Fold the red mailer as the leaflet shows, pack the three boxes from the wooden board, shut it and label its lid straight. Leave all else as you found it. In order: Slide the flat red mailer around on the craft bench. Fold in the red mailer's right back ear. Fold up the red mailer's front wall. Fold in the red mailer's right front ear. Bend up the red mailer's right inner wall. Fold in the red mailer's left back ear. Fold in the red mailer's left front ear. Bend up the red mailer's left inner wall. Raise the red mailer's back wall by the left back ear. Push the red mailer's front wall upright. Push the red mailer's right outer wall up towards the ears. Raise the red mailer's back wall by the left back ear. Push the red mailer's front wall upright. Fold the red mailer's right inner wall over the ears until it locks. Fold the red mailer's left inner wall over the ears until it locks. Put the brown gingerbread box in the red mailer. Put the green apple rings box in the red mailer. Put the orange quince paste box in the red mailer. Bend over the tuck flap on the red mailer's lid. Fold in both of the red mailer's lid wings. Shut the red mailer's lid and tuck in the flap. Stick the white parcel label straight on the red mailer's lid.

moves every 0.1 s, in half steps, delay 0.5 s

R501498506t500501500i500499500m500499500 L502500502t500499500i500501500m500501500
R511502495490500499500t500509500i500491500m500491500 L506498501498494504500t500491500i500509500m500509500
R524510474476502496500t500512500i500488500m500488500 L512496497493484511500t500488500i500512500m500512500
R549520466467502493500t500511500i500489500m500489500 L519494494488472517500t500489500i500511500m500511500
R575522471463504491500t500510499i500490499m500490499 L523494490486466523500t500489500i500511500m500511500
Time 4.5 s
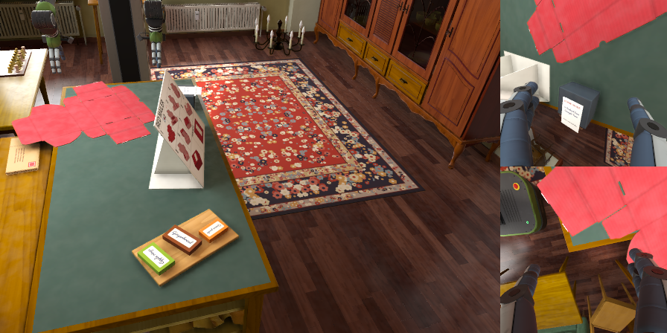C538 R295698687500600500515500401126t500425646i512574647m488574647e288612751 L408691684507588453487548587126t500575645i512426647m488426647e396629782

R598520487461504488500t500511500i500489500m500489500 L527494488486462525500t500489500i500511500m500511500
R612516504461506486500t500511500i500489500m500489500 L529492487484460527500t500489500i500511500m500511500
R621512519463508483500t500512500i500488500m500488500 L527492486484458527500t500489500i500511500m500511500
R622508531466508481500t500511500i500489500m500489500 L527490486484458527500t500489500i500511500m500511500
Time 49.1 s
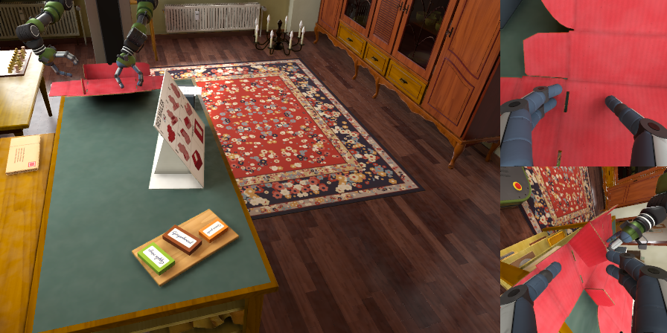C538 R294716713586550509550413500065t500458645i512541647m488541647e266657791 L368728702521581445404507474067t500541645i512461647m488452646e373657820

R521474442500500500500
R524440460
R520414480
R526392496
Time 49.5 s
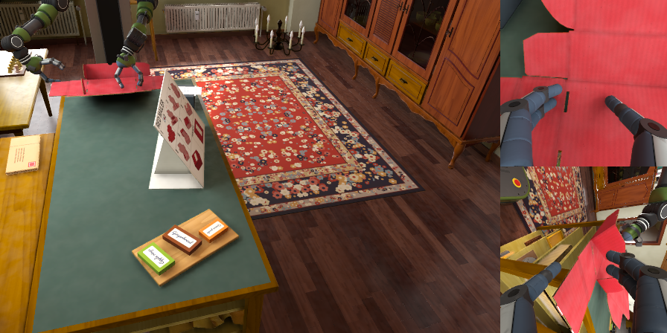C538 R277726712592538508538408503065t500458645i512541647m488541647e260656781 L368728702521581445404507474067t500540645i512461647m488452646e373657820

R538378505
R555376513
R573382517
R590396524t500502500
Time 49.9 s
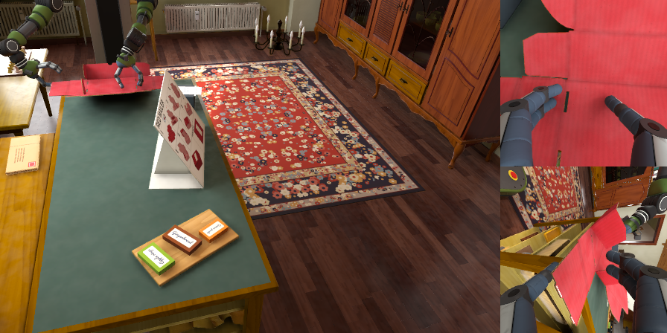C538 R278724705592537508537407503066t500458645i512541647m488541647e260655776 L368728702521581446404507474067t500540645i512461647m488452646e373657820

R604410528
R616430531
R626448532t500503500
R631472534
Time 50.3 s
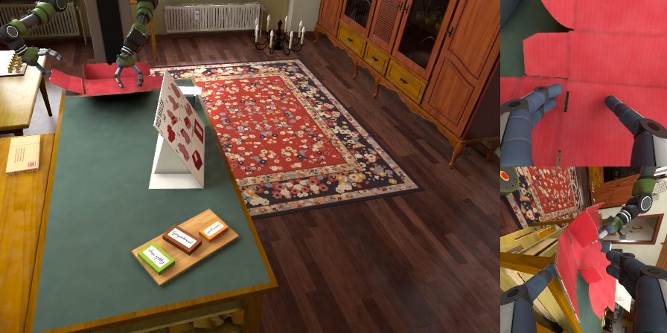C538 R283706705592538508538408503067t500456645i512541647m488541647e262656782 L368728702521581445404507474067t500540645i512461647m488452646e373657820

R635492534t500503500
R633518534
R629538534
R616554531
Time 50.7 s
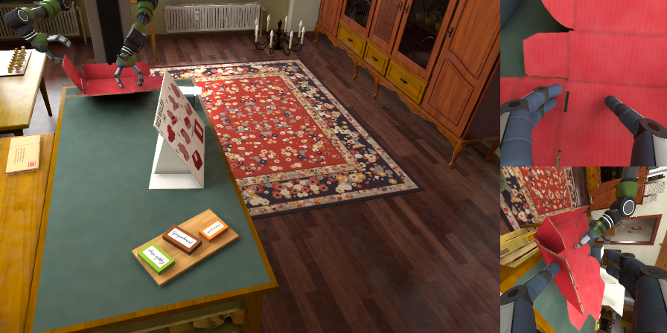C538 R300690709592538508538408504067t500457646i512541647m488541647e266657791 L368728702521581445404507474067t500540645i512461647m488452646e373657820

R598558527
R567544518
R533524507t500499500
R490496495t500498500
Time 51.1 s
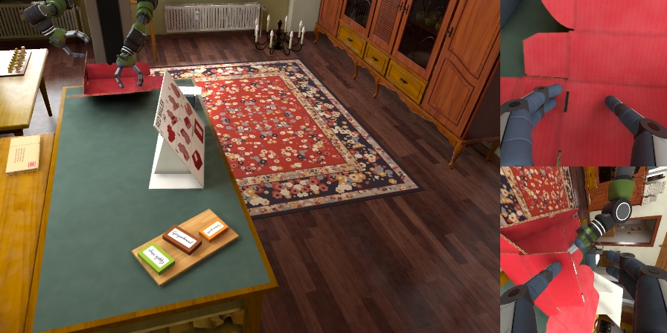C538 R318688714592538508538408504065t500458645i512541647m488541647e267657795 L368728702521581445404507474067t500540645i512461647m488452646e373657820

R457472486
R424456477t500497500
R400448471t500496500
R385456465
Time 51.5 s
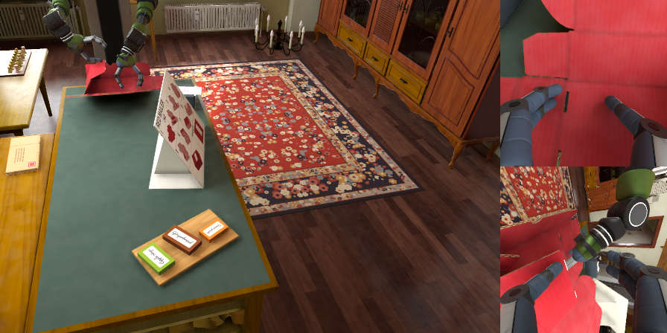C538 R334696718592538508538407504063t500461645i512541647m488541647e266657797 L368728702521581445404507474067t500540645i512461647m488452646e373657820

R377470465t500497500
R370492470
R369512478
R372530496
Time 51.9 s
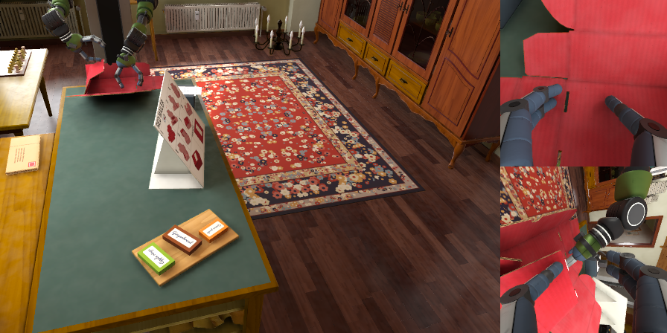C538 R329693717592537508537407503064t500460645i512541647m488541647e266657797 L368728702521581445404507474067t500541645i512461647m488452646e373657820

R380542515t500501500
R398544539
R423538553
R454526546
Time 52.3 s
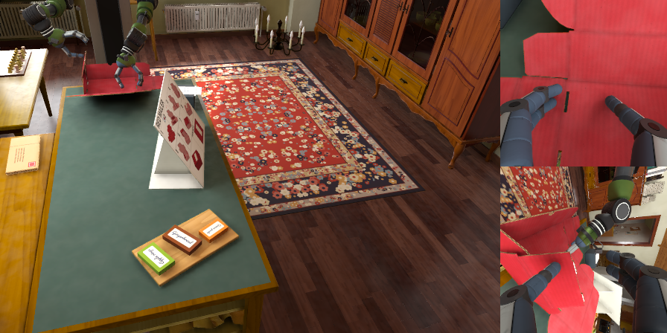C538 R309688712592537508537407503067t500457645i512541647m488541647e266657793 L368728702521581445404507474067t500541645i512461647m488452646e373657820

R477514528
hold
hold
hold
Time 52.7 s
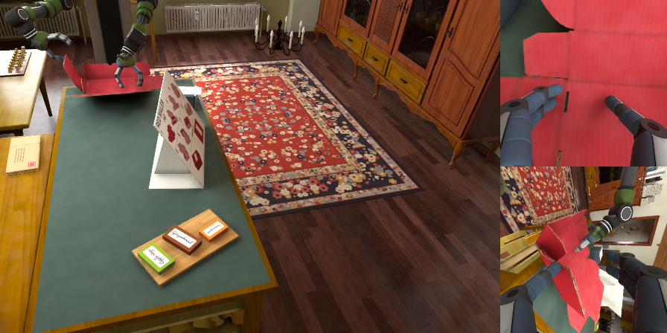C538 R292693714593537508537407503066t500457645i512541647m488541647e266657794 L368728702521581445404507474067t500540645i512461647m488452646e373657820

R502500498
hold
hold
hold
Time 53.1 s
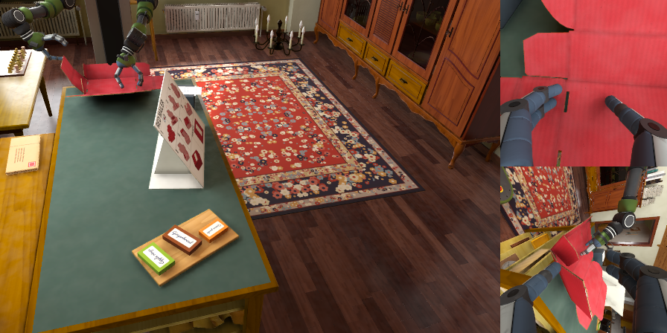C538 R286696720592537508537407503066t500457645i512541647m488541647e267657798 L368728702521581445404507474067t500540645i512461647m488452646e373657820

R502500498
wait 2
R510500497506510499500t500509500i500492500m500492500
R518500496514520495500t500512500i500488500m500488500
R527502494521530494500t500512500i500488500m500488500
R533502493525536492500t500503500i500497500m500497500
R535502491527540492500t500514497i500490498m500490498
R535502487529542493500t500502500i500498500m500498500
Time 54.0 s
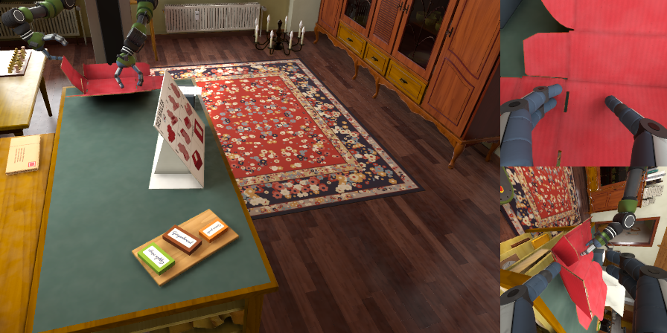C538 R286696720592537507537407503064t500459645i512540647m488540647e267657798 L368728702521581445404507474067t500540645i512461647m488452646e373657820

R535500485529542493500t500513497i500489498m500489498
R534500483527540492500t500498501i500500501m500500501
R534500481527540490500
R536502481527542490500
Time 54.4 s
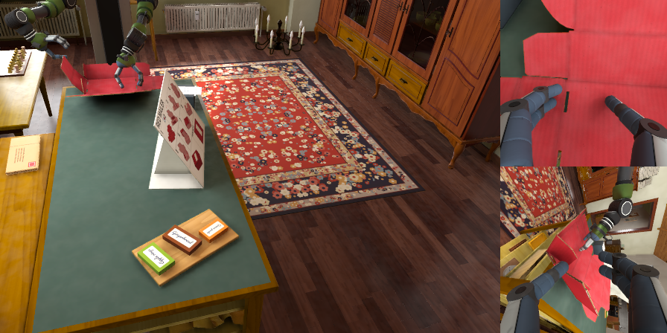C538 R290696719594534497534407488044t500469645i512530647m488530647e268657800 L368728702521581445404507474067t500540645i512461647m488452646e373657820

R536502479527542490500
R536502477527542492500
R536504477527542492500
R538504477527542492500
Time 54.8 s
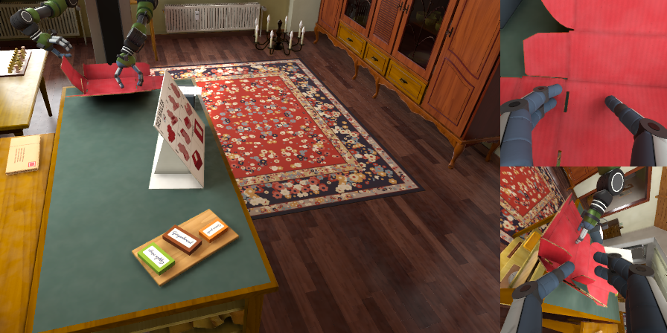C538 R296696716593532479523409465031t500476645i512524646m488524646e268657805 L368728702521581445404507474067t500540645i512461647m488452646e373657820

R538506479527542490500
R538506477527542490500
R538510479527542490500
R538512479527542492500
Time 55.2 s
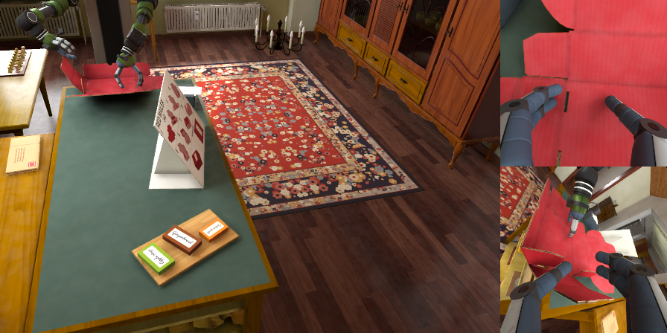C538 R301696712587531463509415449035t500473645i512526647m488526647e268657808 L368728702521581445404507474067t500540645i512461647m488452646e373657820

R538514479527542492500
R538514479527542492500
R538516481529544491500
R538518481529544491500
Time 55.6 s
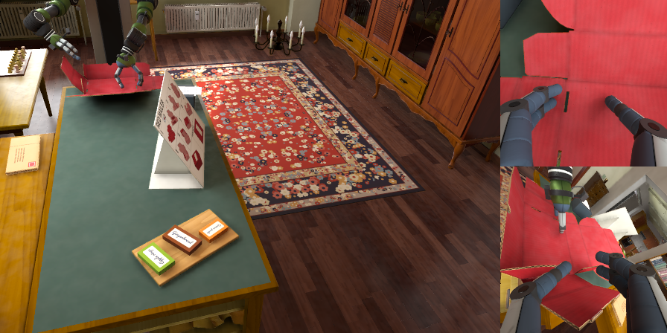C538 R306697709580533450494422438035t500473645i512526647m488526647e268656811 L368728702521581445404507474067t500541645i512461647m488452646e373657820

R538520483529542491500
R538522483527542492500
R538524483527542492500
R538526483527542492500
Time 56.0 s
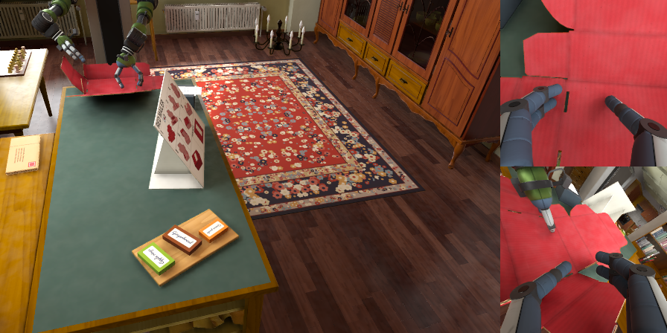C538 R312699706567539437473433430035t500473645i512526647m488526647e266656813 L368728702521581445404507474067t500541645i512461647m488452646e373657820

R537528485527542492500
R536528483527542492500
R536530483527542490500
R534530483527542490500
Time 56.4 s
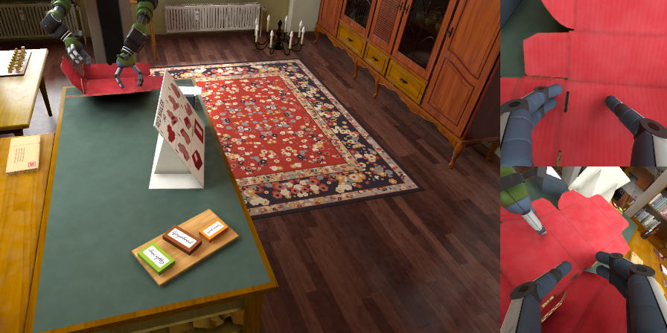C538 R318702703554546429454446430035t500473645i512526647m488526647e263656813 L368728702521581445404507474067t500541645i512461647m488452646e373657820

R534530483527542490500
R532530483527542492500
R532528481527540492500
R528528478527540492500
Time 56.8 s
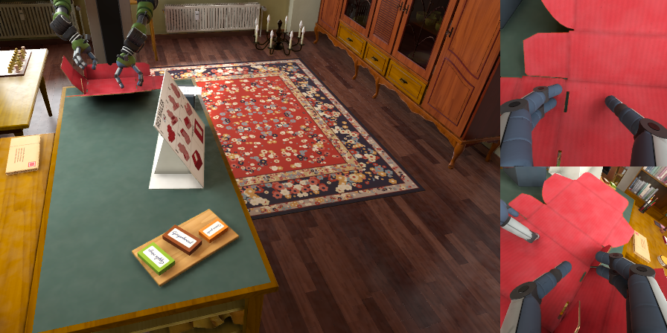C538 R322706701541554426439456434035t500473645i512526647m488526647e262656811 L368728702521581445404507474067t500541645i512461647m488452646e373657820

R526528474527540490500
R525528472529542491500
R525530470529542491500
R523534470527540492500
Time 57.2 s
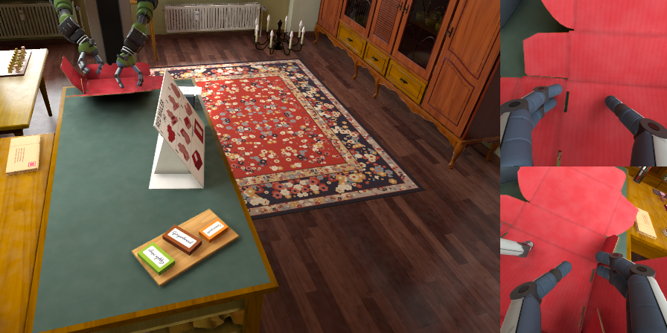C538 R327711698527563427423469445035t500473645i512526647m488526647e262657807 L368728702521581445404507474067t500541645i512461647m488452646e373657820

R522550476521532494500
R522564484514522497500
R515564491
R508556497
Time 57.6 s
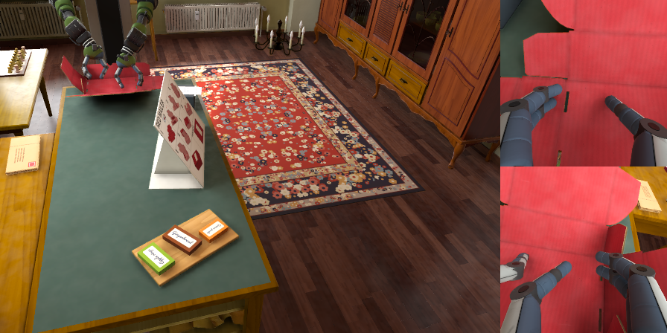C538 R331716694513573433410481462035t500473645i512526647m488526647e266657798 L368728702521581445404507474067t500541645i512461647m488452646e373657820

R504546498
R500540500
R498534502
Rt500497502
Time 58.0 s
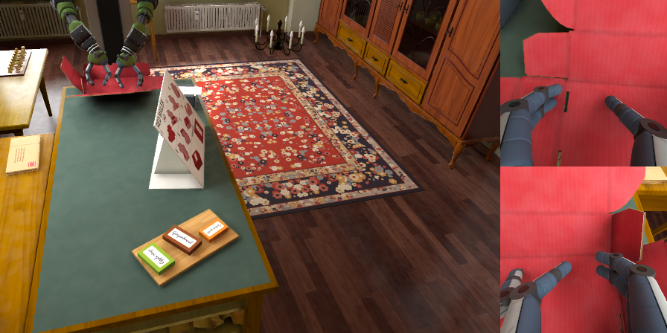C538 R334725691505579439404486474035t500473645i512526647m488526647e270657791 L368728702521581445404507474067t500541645i512461647m488452646e373657820

Lt500498500i500501500m500507500
R496532500t500495502m500498501
Rm500497501 Lt500497500
Rt500494503
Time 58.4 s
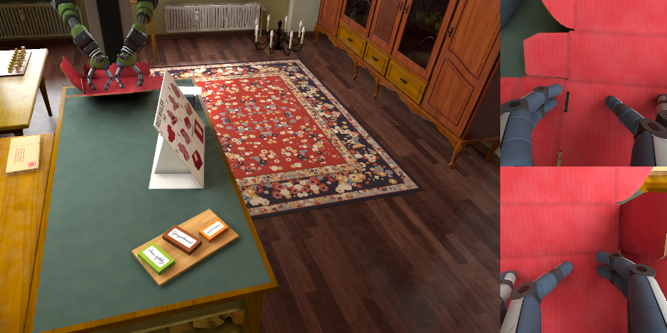C538 R334728691505579438404487475034t500475644i512526647m488527646e270657790 L368728703521581445404507474067t500541645i512461647m488453646e373657820

Rt500493503 L501528510t500498501
Rm500496501 L505506512506502499500
Rt500492503 L510484517504504496500t500499501m500506501
Rt500491503m500495501 L516470518501512490500i500499500
Rt500490503 L521460508493522483500
Rm500495501 L522468502488532477500t500502500i500498500m500501500
Rt500489503m500495501 L522482498486536475500
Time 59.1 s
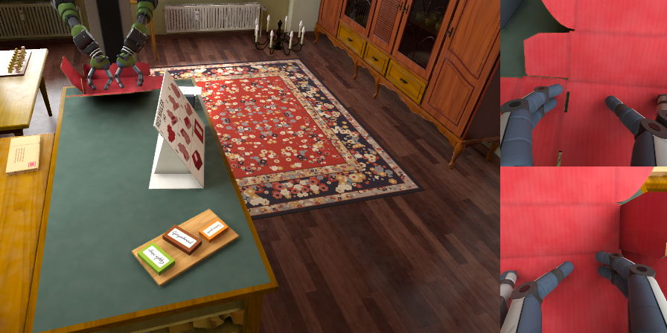C538 R335728691506578438404487474033t500476645i512526647m488528646e270657790 L368728703521581445404507474067t500541645i512461647m488453646e373657820

R496534502t500489503m500495501 L516494497490528481500
Rt500488503m500495501
hold
Rt500488503
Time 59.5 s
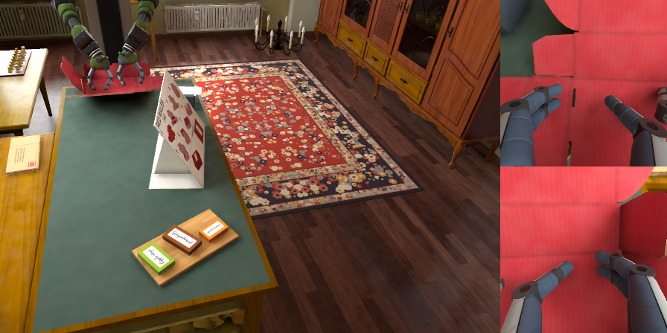C538 R335728691506578438404487474033t500476645i512526647m488528646e270657790 L370724705521580444403511478064t500540645i512461647m488459647e373657823

Rt500487502m500495500
R500502496500500500500
hold
Rt500487502
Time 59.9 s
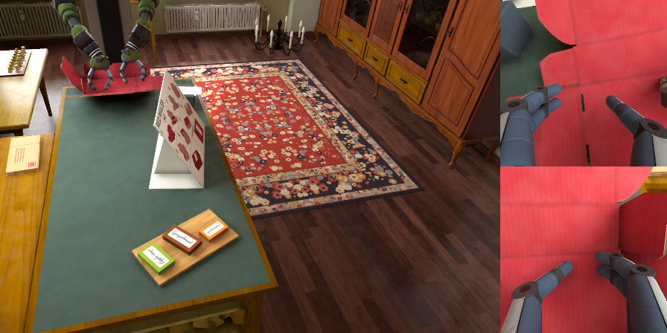C538 R334727691506578438404487475034t500475645i512526647m488527647e270657790 L373721705520574436402521493066t500542645i512460647m488459647e373657825

Rm500501500
Rt500494502m500503500
Rt500497501m500504500
Rt500499501
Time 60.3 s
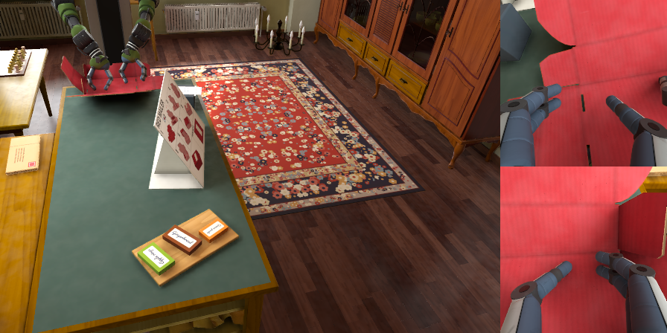C538 R334727691506578438404487475035t500473646i512526647m488524647e270657790 L373722705520574436402521494066t500542645i512460647m488459647e373657825

Rt500501500
R498512504502500502500t500502500 L504500500497508494500
R495520506t500503500 L510498499491520487500
R493526507504500502500t500504499 L516496499488530481500
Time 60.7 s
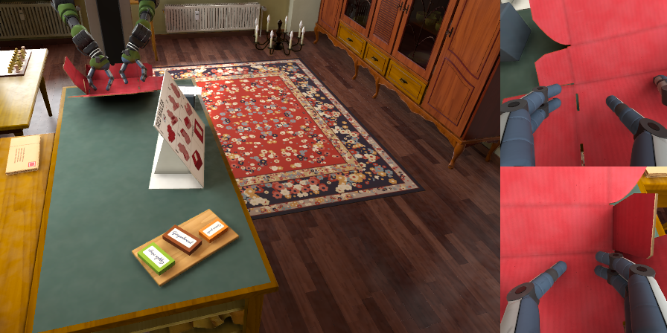C538 R335727690506578438404488475042t500466647i512526647m488524647e270657790 L373722705520574436402521494066t500542645i512460647m488459647e373657825

R491534507t500504499 L520494498484536476500
R491536509t500504499 L520494498484538474500
R491534509503498506500t500502500 L522494498484540474500
Rt500504499i500498499m500496499 L522496496484540472500
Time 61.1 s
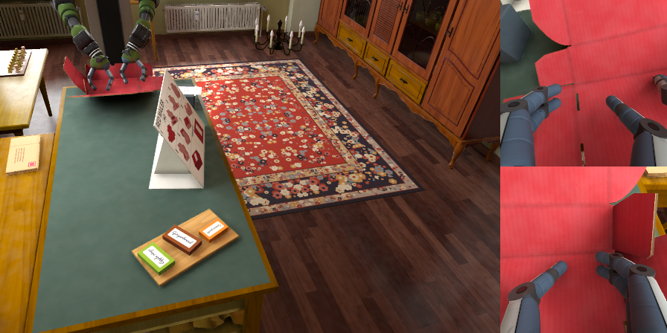C538 R335727690507578438404488475041t500467647i512526647m488526647e270657790 L374722705520573434403523497066t500542645i512460647m488459647e373657826

Rt500509498i500494498m500493499 L522496496484540472500
Rt500514497i500490498m500489498 L522496496484540472500
Rt500517495i500489497m500485497 L522494496484540472500
R491530509t500511497i500493498m500488498 L524494496484540472500
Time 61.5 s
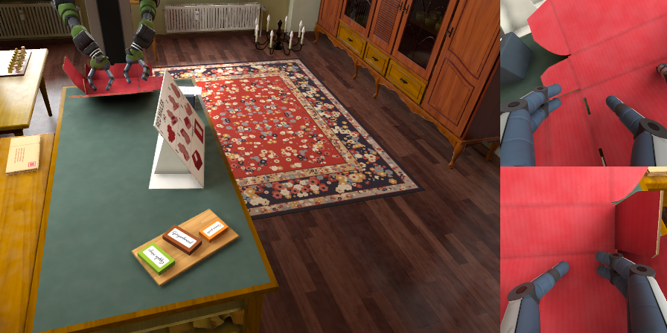C538 R336727690507578438404489475039t500470645i512526647m488527646e271657790 L377720704514564425408536513066t500542645i512460647m488459647e373657826

R493528511506500501500t500492503i500508502m500501503 L524492496482540472500
Rt500487504i500511503m500505504 L526492498482540474500
Rt500489504m500506505 L526494498484540474500
Rt500489503m500507505 L524494498484540472500
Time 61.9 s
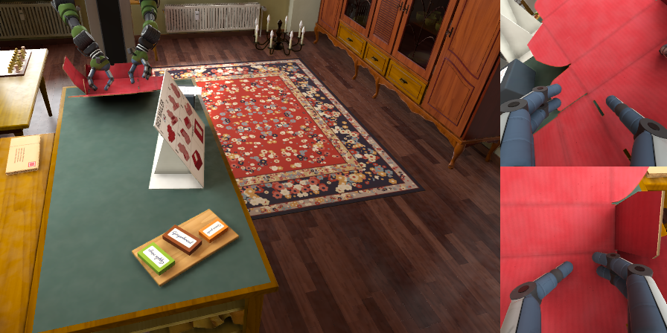C538 R335728690506578437404486475022t500482642i512517645m488524644e271657790 L380719704506556417419551529066t500542645i512460647m488459647e373657826

R495528510t500488503m500507505 L522496496484542472500
Rt500487503m500508505 L525494494484542472500
Rt500487503m500509505 L525494494484542472500
Rt500487503 L525494494484540472500
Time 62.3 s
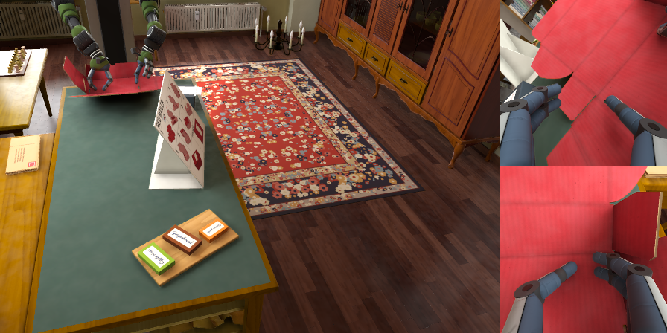C538 R335728690505578438404485474025t500481643i512524646m488522644e271657789 L384718703495548412434565539066t500542645i512460647m488459647e373657824

Rt500486503m500510505 L523496494484540472500
Rt500486503m500511505 L523496492484540472500
Rt500485503m500512505 L523498492486540473500
L523496490486540473500
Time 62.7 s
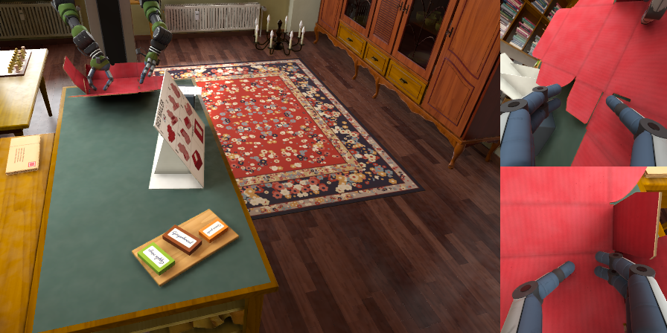C538 R335728690505578438404486475029t500478644i512525647m488523645e271657790 L387717703483542411452575545066t500542645i512460647m488459647e374657822

Rt500485503m500513504 L521496490486540473500
Rm500514504 L521498490484540472500
Rm500515504 L519498490484540472500
Rt500485502 L519500490484540474500
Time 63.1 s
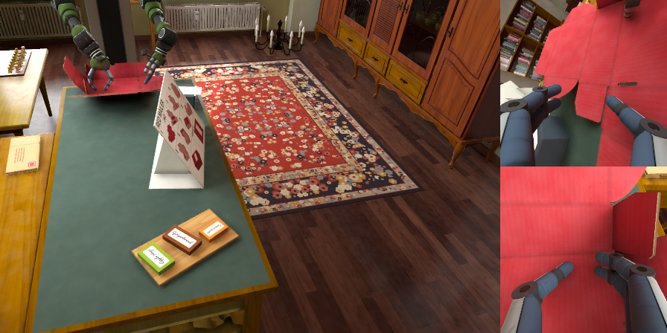C538 R335727690505578438404486475031t500475645i512525647m488523646e271657790 L391716702468538413477586546066t500542645i512460647m488459647e377657817

Rt500484502m500516503 L519500488486542473500
Rm500517503 L517502488486542473500
L517500486486542473500
Rm500518503 L515502485486540473500
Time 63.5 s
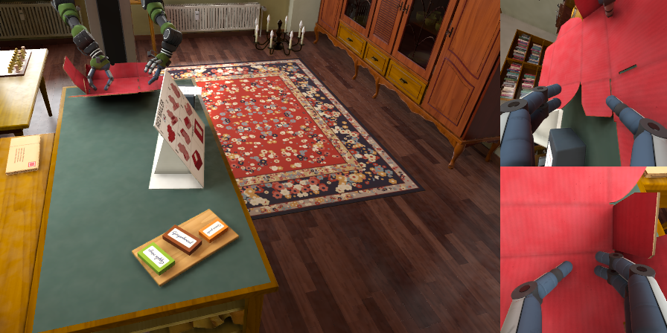C538 R335727690505578438404486475032t500475645i512525647m488523647e271657790 L394715701455536419500591541066t500542645i512460647m488459647e380656812

Rt500483503 L513502485484540472500
Rm500518503 L513502485484540472500
Rm500519503 L511504485484540472500
L512504483486540473500
